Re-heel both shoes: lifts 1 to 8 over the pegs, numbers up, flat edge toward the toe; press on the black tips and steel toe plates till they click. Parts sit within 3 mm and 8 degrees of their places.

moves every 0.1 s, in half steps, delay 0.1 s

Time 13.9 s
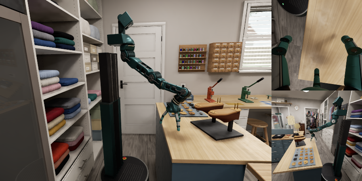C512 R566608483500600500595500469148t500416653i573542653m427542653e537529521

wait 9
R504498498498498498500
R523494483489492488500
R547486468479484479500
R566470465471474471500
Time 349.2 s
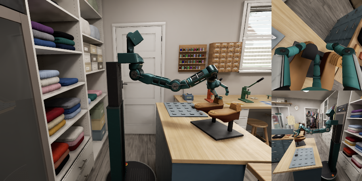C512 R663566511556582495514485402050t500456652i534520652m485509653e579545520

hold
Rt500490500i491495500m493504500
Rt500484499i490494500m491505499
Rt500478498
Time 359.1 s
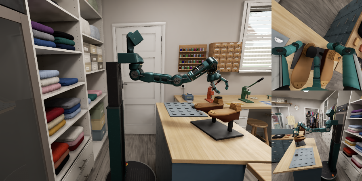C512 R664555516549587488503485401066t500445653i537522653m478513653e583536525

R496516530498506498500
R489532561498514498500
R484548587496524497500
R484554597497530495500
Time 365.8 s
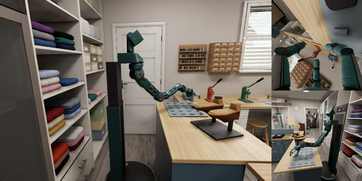C512 R662600622568563536440521577064t500453653i532518653m468519653e557584584

R480518449431476510500
R481512445431478510500
R483510443432478511500
R485508446439480508500
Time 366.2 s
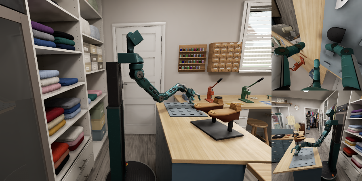C512 R658605611559580511426548547064t500453653i532518653m468519653e555586583

R489508455450484506500
R493506474469492504500
hold
R500500500
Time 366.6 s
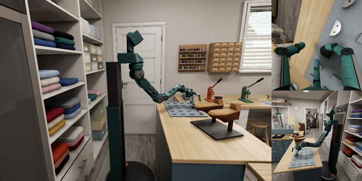C512 R656606601555583488420556520064t500453653i532518653m468519653e554587582

hold
R500504500
R500524500500498500500
R500546500
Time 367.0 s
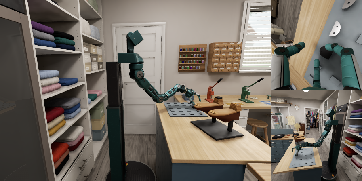C512 R656607601555583487420556519064t500453653i532518653m468519653e554587582

R500546500
R498532500
R498514500
hold
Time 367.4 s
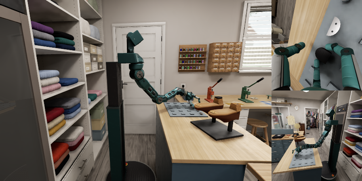C512 R655615601555583487419556518064t500453653i532518653m468519653e552589581

hold
Ri493496500m507496500
hold
hold
Ri496498499m504498499
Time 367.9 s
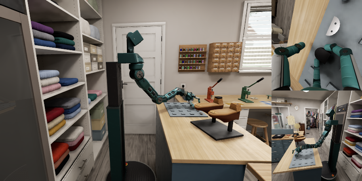C512 R655615601555583487419556518058t500453653i528516653m472516653e552589581

R500500500i494497499m506496498
Ri492495498m508495497
Ri490494497m510494496
Ri489494496m512493495
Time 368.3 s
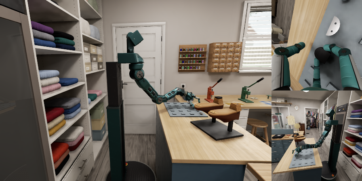C512 R655615601555583487419556518056t500453653i527516653m473516653e552589581

Ri488493495m513493494
hold
hold
R504468501506502499500
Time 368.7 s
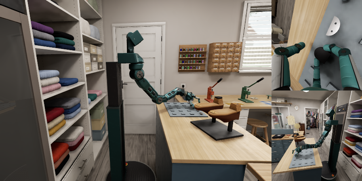C512 R655615601555583487419556518055t500453653i527516653m474515652e552589581

R508438502515504499500
R519432506537512498500
R529446508558520496500
R536452505567524493500
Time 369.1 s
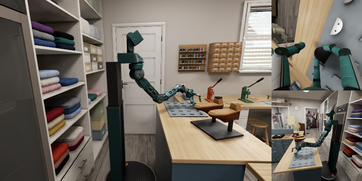C512 R657606602555583496421554529055t500453653i527516653m474515652e555587581

R538458504569524492500
R539462500569524492500
R540464496567526491500
R541464490569526492500
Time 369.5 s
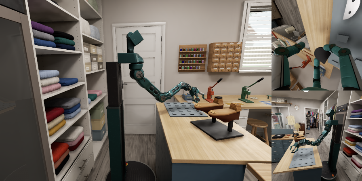C512 R665597604562574526432534564055t500453653i527516653m474515652e560584577

R542466486569526492500
R542468476568528489500
R541468470568530489500
R540464463567528491500
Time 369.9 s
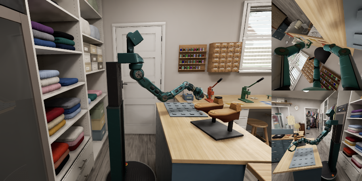C512 R674589601573552545448500585055t500453653i527516653m474515652e564582573

R540458457567528491500
R538452447568530489500
R535446440568530489500
R532442433565530491500
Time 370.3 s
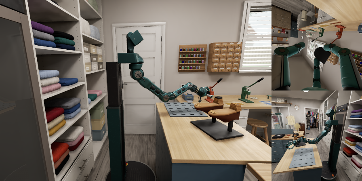C512 R683579592585523547465460585055t500453653i527516653m474515652e566580568

R530442426565530491500
R527446420567532491500
R524450415567532491500
R519454410565532491500
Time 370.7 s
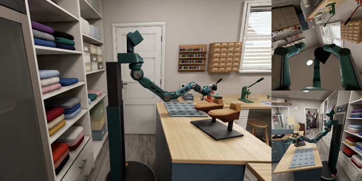C512 R690567577595498531478425563055t500453653i527516653m474515652e569578562

R515460407565530491500
R510466404565530491500
R507468399565532491500
R503474398567532491500
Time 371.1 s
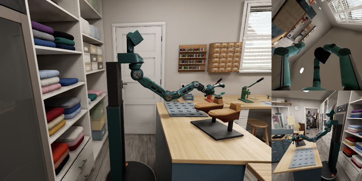C512 R693558556598482504482405525055t500453653i527516653m474515652e572575556

R500480400567532491500
R496488401567532491500
R492492402565532491500
R489498406565530491500
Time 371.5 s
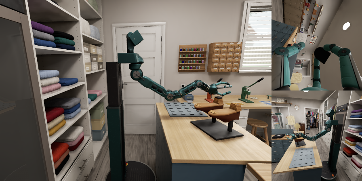C512 R693553534594482472477404482055t500453653i527516653m474515652e574572550

R486500407565530491500
R481502412567530491500
R478502418567530491500
R477500424567530491500
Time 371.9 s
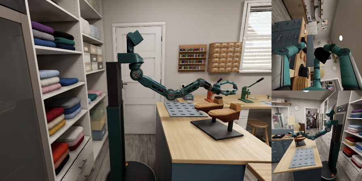C512 R690554514584497446463424447055t500453653i527516653m474515652e575569544

R476500428567530493500
R476504438567528493500
R475502444567528493500
R474502450569528494500
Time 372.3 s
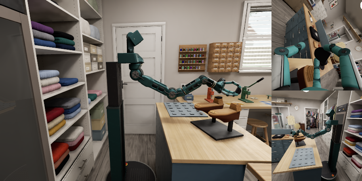C512 R685555498572522434446458427055t500453653i527516653m474515652e576565537

R472500455569528492500
R473504464569526492500
R474504470569526494500
R476504479569526494500
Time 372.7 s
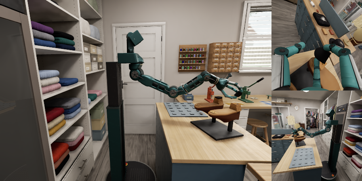C512 R679556489561551439430499429055t500453653i527516653m474515652e577560530

R477504485569524494500
R478506489571524494500
R477504493571524494500
R478506498571522494500
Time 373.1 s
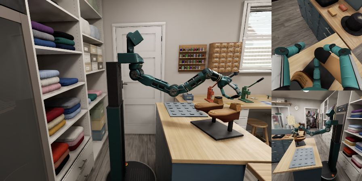C512 R674558486554574461419533451055t500453653i527516653m474515652e576555522

R480508500569520494500
R483514503562518495500
R485518503550514494500
R491514504529508496500
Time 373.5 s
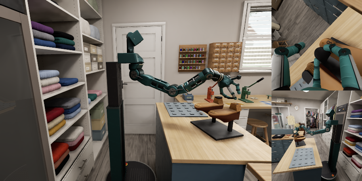C512 R669560487554584493416553485055t500453653i527516653m474515652e573555516

hold
R502500502502500500500
hold
hold
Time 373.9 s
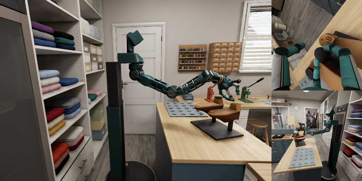C512 R668562488556583502417556496055t500453653i527516653m474515652e572556514

R508504481496498501500
R519506465493494503500
R525506458493494505500
R522506462493494505500
